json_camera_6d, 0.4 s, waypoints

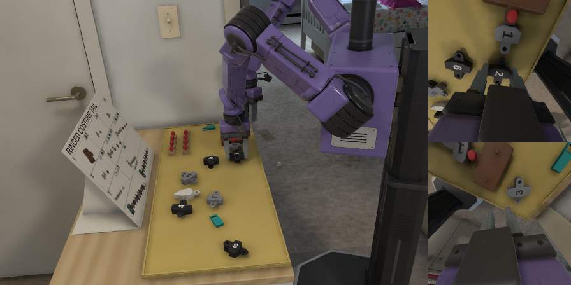R 131 -95 1489, 7 88 48, -66 -31 68, 27. L 75 38 1344, 8 88 47, 100 -9 0, 49. Base. Camera 1500, -8 -87 -48
{"right": {"position": [0.131, -0.095, 1.489], "rotation": [-0.745, 0.366, -0.557, -0.662, -0.315, 0.680], "gripper": 0.027}, "left": {"position": [0.075, 0.038, 1.344], "rotation": [-0.041, -0.472, 0.881, 0.996, -0.090, -0.002], "gripper": 0.049}, "base": [0.000, 0.000, 0.000]}

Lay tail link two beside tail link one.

{"right": {"position": [0.131, -0.095, 1.489], "rotation": [-0.745, 0.366, -0.557, -0.662, -0.314, 0.680], "gripper": 0.027}, "left": {"position": [0.075, 0.035, 1.363], "rotation": [-0.032, -0.474, 0.880, 0.996, -0.085, -0.009], "gripper": 0.036}, "base": [0.000, 0.000, 0.000]}
